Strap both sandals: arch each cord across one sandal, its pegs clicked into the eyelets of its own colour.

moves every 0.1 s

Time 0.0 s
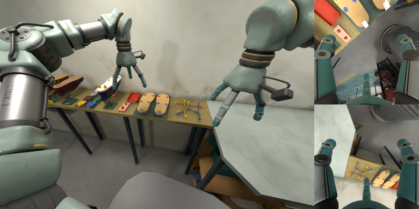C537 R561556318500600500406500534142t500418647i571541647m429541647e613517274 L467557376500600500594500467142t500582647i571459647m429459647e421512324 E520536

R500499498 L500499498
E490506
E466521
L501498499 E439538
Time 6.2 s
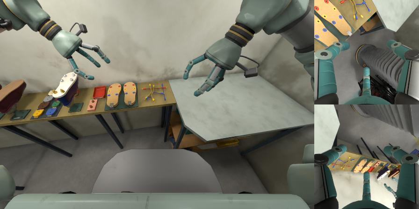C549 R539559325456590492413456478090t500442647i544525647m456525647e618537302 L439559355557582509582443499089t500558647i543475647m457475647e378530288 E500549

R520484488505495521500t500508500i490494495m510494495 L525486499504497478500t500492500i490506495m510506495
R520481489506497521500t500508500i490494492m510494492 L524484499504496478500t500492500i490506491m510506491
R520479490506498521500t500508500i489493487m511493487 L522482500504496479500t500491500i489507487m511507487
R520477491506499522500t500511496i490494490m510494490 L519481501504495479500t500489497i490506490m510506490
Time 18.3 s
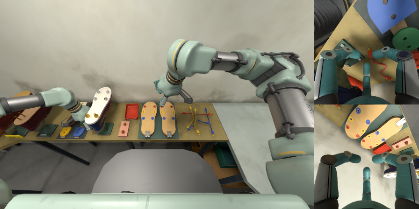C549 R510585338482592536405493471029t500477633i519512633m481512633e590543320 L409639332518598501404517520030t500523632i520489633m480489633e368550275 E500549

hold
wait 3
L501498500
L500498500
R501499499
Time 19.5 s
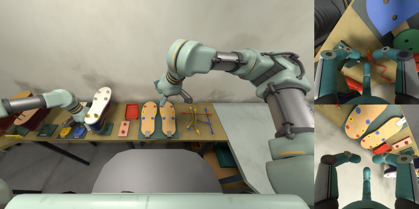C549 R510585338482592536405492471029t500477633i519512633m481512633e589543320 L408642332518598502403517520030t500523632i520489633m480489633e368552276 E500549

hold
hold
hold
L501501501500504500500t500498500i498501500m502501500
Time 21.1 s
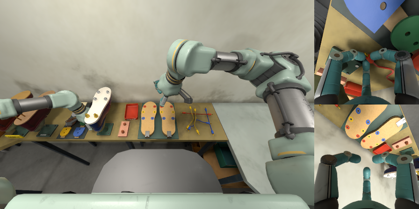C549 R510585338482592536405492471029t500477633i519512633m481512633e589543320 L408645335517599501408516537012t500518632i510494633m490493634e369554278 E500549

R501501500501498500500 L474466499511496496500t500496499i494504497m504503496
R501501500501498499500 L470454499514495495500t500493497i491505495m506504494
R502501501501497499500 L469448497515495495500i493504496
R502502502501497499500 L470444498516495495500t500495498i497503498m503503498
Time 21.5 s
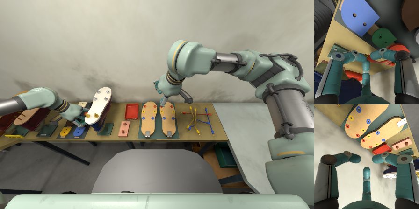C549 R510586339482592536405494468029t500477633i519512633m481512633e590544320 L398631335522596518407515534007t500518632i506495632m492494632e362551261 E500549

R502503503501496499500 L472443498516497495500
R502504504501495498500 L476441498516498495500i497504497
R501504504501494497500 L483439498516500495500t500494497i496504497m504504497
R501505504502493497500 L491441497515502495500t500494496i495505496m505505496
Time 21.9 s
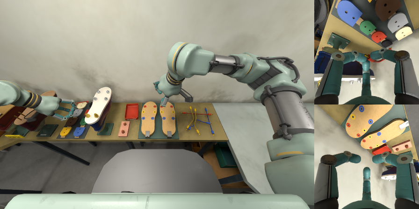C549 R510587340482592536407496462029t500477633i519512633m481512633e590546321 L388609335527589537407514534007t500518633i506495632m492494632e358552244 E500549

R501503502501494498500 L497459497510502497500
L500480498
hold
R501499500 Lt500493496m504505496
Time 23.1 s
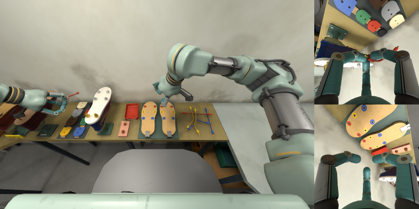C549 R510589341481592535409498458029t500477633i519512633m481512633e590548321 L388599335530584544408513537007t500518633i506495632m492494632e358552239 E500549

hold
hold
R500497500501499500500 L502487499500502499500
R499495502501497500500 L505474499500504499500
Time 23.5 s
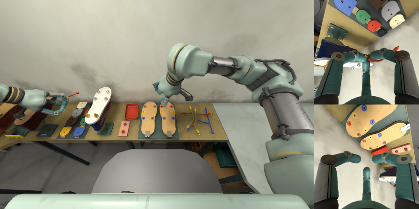C549 R510588341481592536410498457029t500477633i519512633m481512633e590548321 L388598335531584544408514537007t500518633i506495632m492494632e358552239 E500549

R498494505502494499500 L515462499500508499500t500494496i498504497m501504498
R497493506502491498500 L526459498500512498500
R497494507502490498500 L540464497499515498500
R497495507502490498500 L550473496499516497500
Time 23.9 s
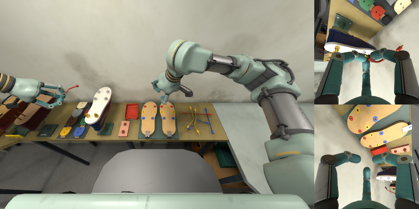C549 R509586344480591536414501449029t500477633i519512633m481512633e589549321 L396585334538584539414516549007t500518633i506495632m492494632e358549243 E500549

R498497506503491498500 L557483495499516497500
R498499505503492498500 L560491495500516497500e506488526
R499500504502493498500 L561497495500516497500e507486528
R499501504502493498500 L561500495500515498500
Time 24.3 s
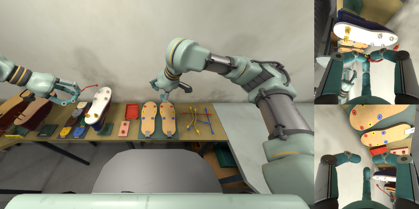C549 R507586346478591536420505440029t500477633i519512633m481512633e588551322 L417581333548583530426519565007t500518633i506495632m492494632e360545252 E500549

R499502504502493499500 L561502495499514498500
R498502504502493499500 L561504495499514497500
R499503504501493499500 L561506495499514497500
R499504503501493498500 L560508495500515497500
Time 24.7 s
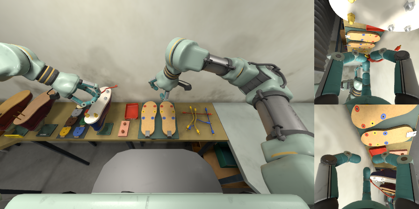C549 R506587348477590536426507433029t500477633i519512633m481512633e587553322 L440582331555581520440522577007t500518633i506495632m492494632e364541265 E500549

R498505503502493498500e496515501 L560510495500515497500
R498506503502493498500 L560512495500515497500
R497508503502492499500 L560514495500515497500e527498547
R497509504502491498500 L558517496500515497500e530501547
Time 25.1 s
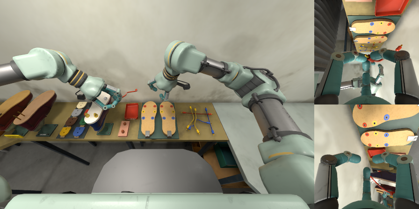C549 R505589350476590535433511427029t500477633i519512633m481512633e586558322 L462587330560580508457524587007t500518633i506495632m492494632e372539281 E500549

R496511504503490498500 L554523496499516497500e531507545
R495512503503489497500 L547528497500516497500i498505498m501503499
R495512502503489497500 L533531497500514498500
R494509501503491497500 L520528498500510498500
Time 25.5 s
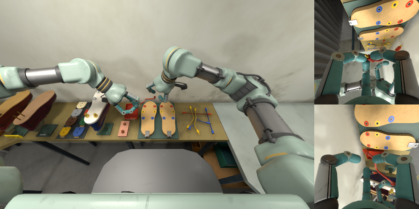C549 R503594351474590535444515419029t500477633i519512633m481512633e584564322 L479597328563578495476526593007t500518633i506495632m492494632e382543295 E500549

R496505499502494499500 L509519498
L503508498500502499500
hold
hold
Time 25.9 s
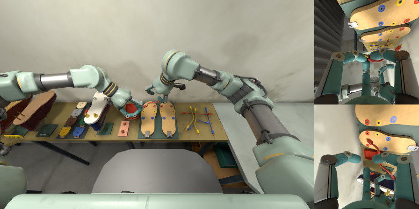C549 R502596351473590535449517416029t500477633i519512633m481512633e583566321 L481602328564577492481526594007t500518633i506495632m492494632e384547298 E500549

hold
hold
hold
L500499500
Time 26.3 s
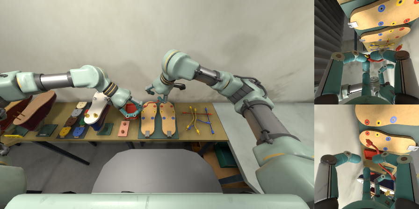C549 R502596351473590535448517416029t500477633i519512633m481512633e583566321 L481602328564577492480526594007t500518633i506495632m492494632e384547298 E500549

hold
R501499499
hold
hold
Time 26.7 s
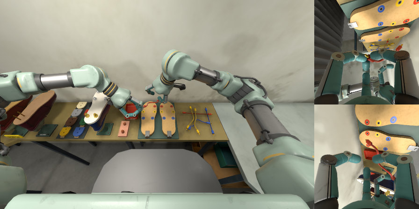C549 R502596352473590535448517416029t500477633i519512633m481512633e583566321 L481602329564577492480526594007t500518633i506495632m492494632e384547298 E500549

R507510506501499500500
R512523511502498501500
R512533511503497502500
R506535505503497502500
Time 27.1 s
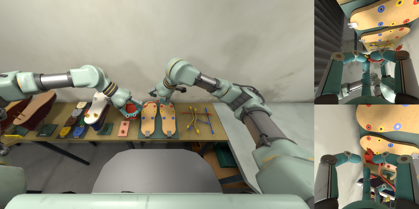C549 R505605355471589536450518415029t500477633i519512633m481512633e586574319 L481602329563577492480526594007t500518633i506495632m492494632e384547298 E500549

R498529497e498534490
R492521492502499501500
R492510492
R496504495
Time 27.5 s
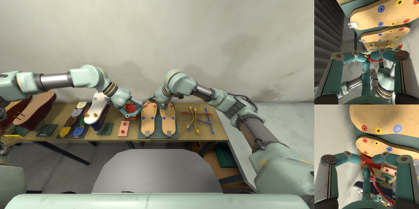C549 R503612354469588537451519415029t500477633i519512633m481512633e585583316 L481602329563577492480526594007t500518633i506495632m492494632e384547298 E500549

hold
hold
hold
R501501503499500500500t500504500i497498500m503498500
R501503506499501500500t500505500i496497500m504497500
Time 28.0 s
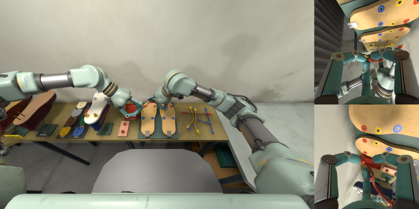C549 R503613354469588537451519415029t500478633i519511633m481511633e585584316 L481602329563577492480526594007t500518633i506495632m492494632e383547298 E500549

R501503506504503498500i496497500m504497500
R501501502509506496500t500504500i496497500m504497500
R500499499513507494500t500503500i496497500m504497500
R500498498513507494500t500504500i495497500m505497500
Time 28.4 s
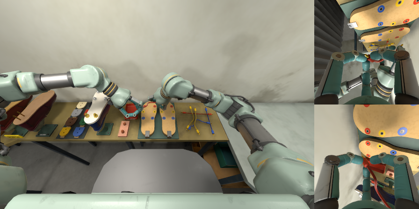C549 R503614356476585546448528420017t500483633i514508633m486508633e583584316 L481602329563577492480526594007t500518633i506495632m492494632e383547298 E500549

R500498498510505496500t500504500i495498500m505498500
Rt500504500i495498500m505498500
Rt500500499i499500499m501499499
Rt500506495i491495492m509494492
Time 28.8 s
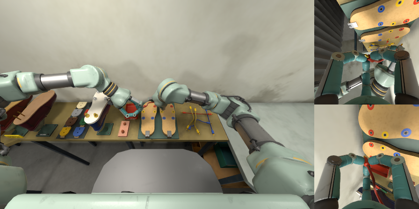C549 R503613356481582554445537425011t500486633i511506634m489506634e581584317 L481602329564577492480526594007t500518633i506495632m492494632e384547298 E500549

Rt500512490i483490484m517490484
Rt500516488i479488480m521488480
Ri481489483m520490483
hold
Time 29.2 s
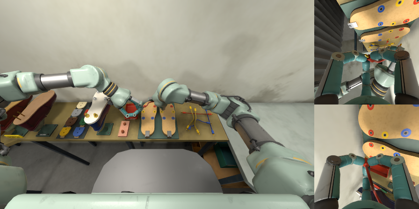C549 R503614356481582554445537425008t500487632i510505631m490505631e581584317 L481602329564577492480526594007t500518633i506495632m492494632e384547298 E500549

hold
hold
Rm519489483
hold
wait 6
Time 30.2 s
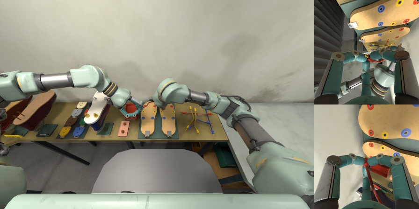C549 R503614356481582554445537425008t500487632i510505631m490505631e581584317 L481602329563577492480526594007t500518633i506495632m492494632e384547298 E500549

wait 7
Rt500515487
hold
hold
hold
hold
R498498503494506501500i481488484 L500498507503499501500
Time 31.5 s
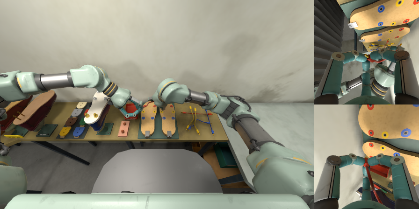C549 R503614356481582554445537425008t500487632i510506631m490505631e581584317 L481602329563577492480526594007t500518633i506495632m492494632e384547298 E500549

R496498508489512501500 L499498515505497502500
R495498511485516502500 L498497519506496503500
R495499510484516502500 L497498519506495503500
R495499509484516503500 L498498517506495502500
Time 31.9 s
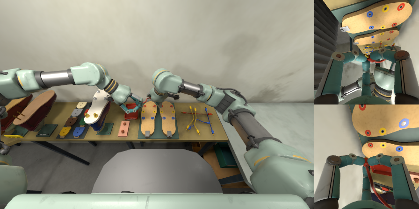C549 R501614359488591541431522431008t500487632i510505632m490505631e575579320 L480602336561579501475519595007t500517632i506495632m492494632e385546298 E500549

R496499508485516503500 L499499517506495502500
R496500509485516502500 L499499516506496502500
R496502509485516502500 L499501516506496503500e504496504
R497505509484517502500 L498503515507496503500e505495504
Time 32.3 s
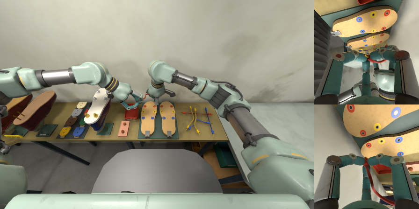C549 R499615363492597524417507444008t500487632i510505632m490505631e569573323 L479603343559581510469511595007t500517632i506495632m492494632e385545299 E500549

R497508508484517503500 L499505515507495503500e504499504
R498514508485516503500 L499511513506495503500e505504505
R498520507485516503500 L500515511506495502500
R499529504487513502500 L500523507505496502500
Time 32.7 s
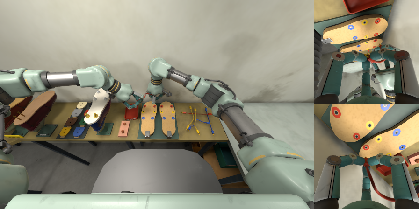C549 R498622365492600506407495463008t500487632i510505632m490505631e562573324 L478608348555581519463503593007t500517632i506495632m492494632e386546300 E500549

R500532502490511501500t500515487i481488483m519490484 L500526503504497502500
R500523500495506501500 L501519500
R501511499 L501509499
L502500499501500500500
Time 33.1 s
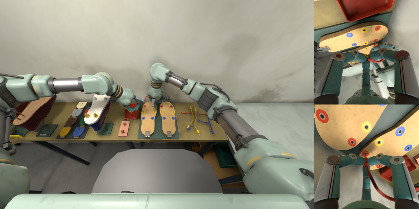C549 R498630366492600499405492470008t500487632i510505632m490505631e558577323 L478614349553582522462500592007t500517632i506496632m492494632e387550301 E500549

R501498499500500500500
R501498499
hold
hold
hold
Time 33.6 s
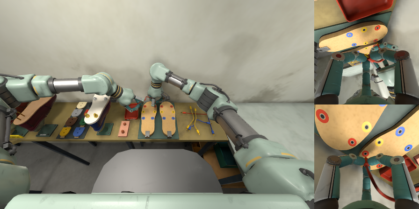C549 R498630366492600499405492470008t500487632i510505632m490505631e558577323 L478614349554581523462499592007t500517632i506496632m492494632e387550301 E500549

L501499498
hold
R501502498
R501507498
R501510498
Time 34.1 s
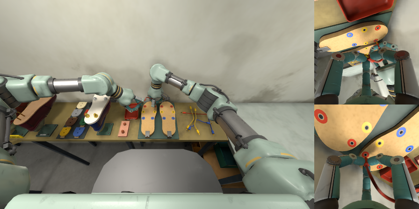C549 R498631366492600499405492470008t500487632i510505632m490505631e558578323 L478614349554581523462499592007t500517632i506496632m492494632e387550301 E500549

R501509498
R502508499
R502507499
R501504498
